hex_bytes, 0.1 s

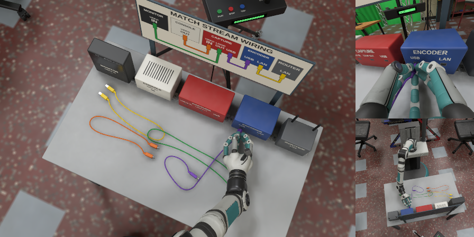R 225 1348 348, 13 32 94, 41 85 -34, 15, tips 0 -15 147, 14 -5 146, 9 12 146, -9 13 147, -15 -6 147. Base. Camera 1403, 0 95 30, 100 0 0

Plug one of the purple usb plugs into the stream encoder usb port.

8058068008347FF8D7ED4800800800800800800800800800800800800800800800800800800
